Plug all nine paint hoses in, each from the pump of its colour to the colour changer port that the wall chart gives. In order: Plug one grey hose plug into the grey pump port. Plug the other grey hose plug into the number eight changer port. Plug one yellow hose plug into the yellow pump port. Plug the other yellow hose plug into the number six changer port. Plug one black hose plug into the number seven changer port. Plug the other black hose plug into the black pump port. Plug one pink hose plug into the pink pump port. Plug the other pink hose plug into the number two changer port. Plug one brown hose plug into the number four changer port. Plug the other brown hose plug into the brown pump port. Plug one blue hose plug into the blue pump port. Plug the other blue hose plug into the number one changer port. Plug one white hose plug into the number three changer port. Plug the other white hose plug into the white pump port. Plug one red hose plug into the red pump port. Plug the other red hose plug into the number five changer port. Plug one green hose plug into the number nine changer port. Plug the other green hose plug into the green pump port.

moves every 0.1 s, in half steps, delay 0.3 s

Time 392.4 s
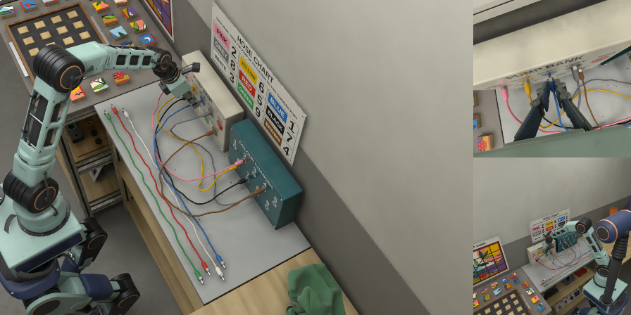C556 R483852541536591520550500413014e408743471

R514498508
R520498510502500494500
R521496511
R525496513504498495500
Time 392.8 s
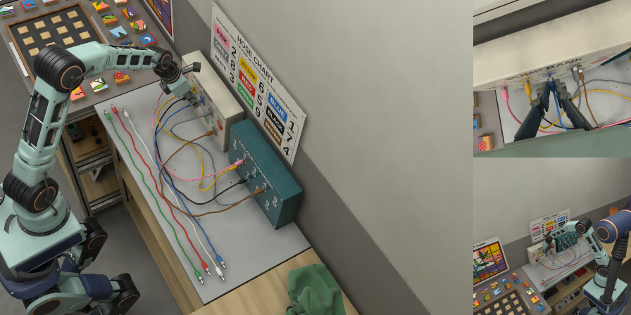C556 R484852541536591521550500413014e409743471

R525496513
R520496510504500495500
hold
hold
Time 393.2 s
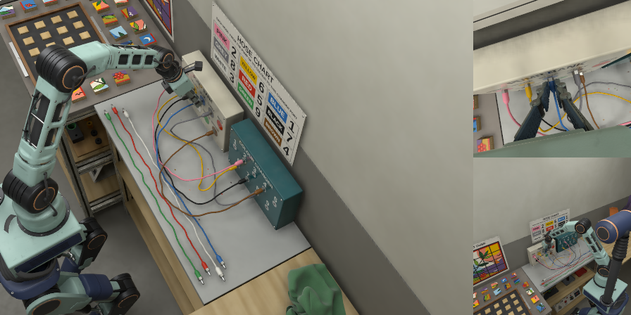C556 R485852542536591521551500414015e410744472

R506496502503500499500
R496498498500500500500
R494498498
R494498498500502500500
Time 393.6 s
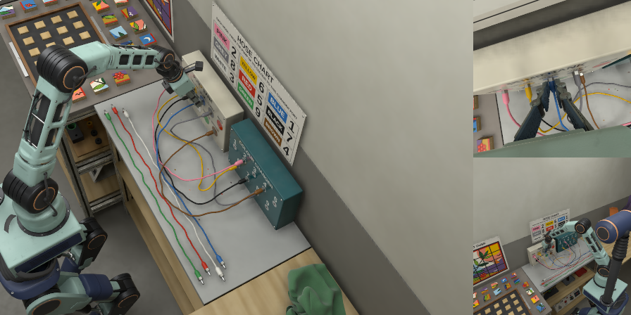C556 R485852542536591521551500414014e410744472

R497498497
hold
R498498499500500500500
hold
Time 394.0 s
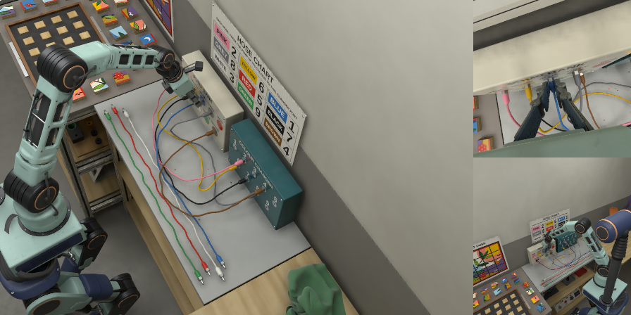C556 R485852542536591521550500413014e410743472

hold
hold
R500500500
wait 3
R500500500500500500510
R500500500500500500506
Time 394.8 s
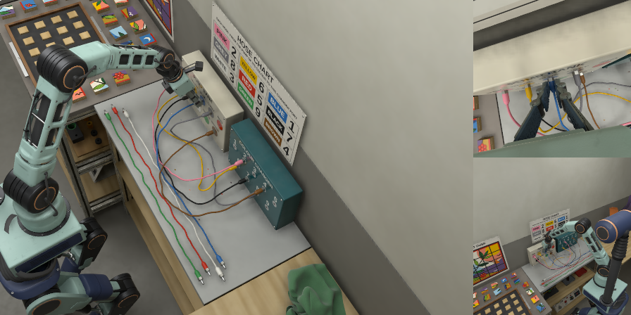C556 R485852542536591521550500413014e410744472

hold
hold
hold
hold
R490478492
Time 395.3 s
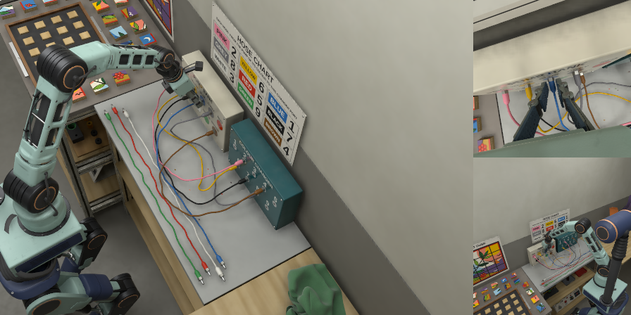C556 R485852543536591521550500413021e410744472

R481458477
R484446450500508500500
R496454422499516502500
R509470402499524502500
R519488389500532500500
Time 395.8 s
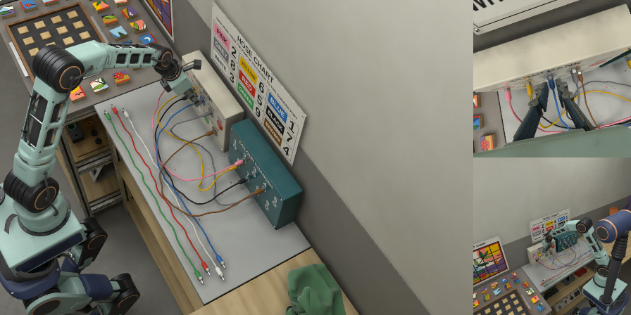C556 R483848540536591521550500413021e407741468

R523498384498534499500
R525500385497534501503
R525500385499534502500
R525500383500536500500
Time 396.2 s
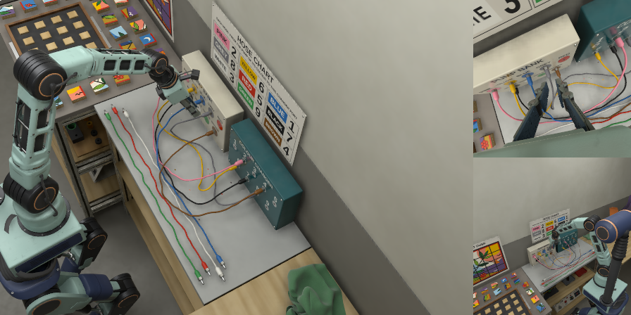C556 R485841521539591515535500406021e401735458

R525500383498536499500
R524500386498534499500
R526500385498534499500
R525500385497536501500
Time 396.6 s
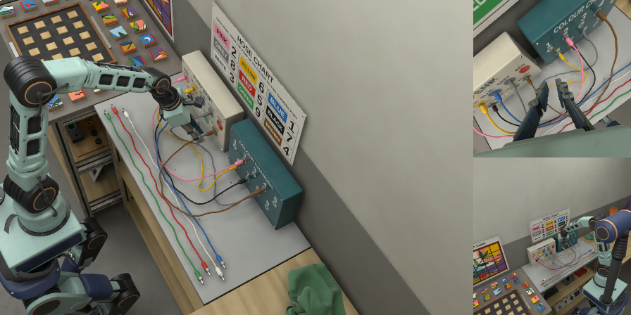C556 R490841492542591503506501400023e397732449

R525500385497536501500
R525500385500534500500
R524500382500534500500
R525500383498534499500
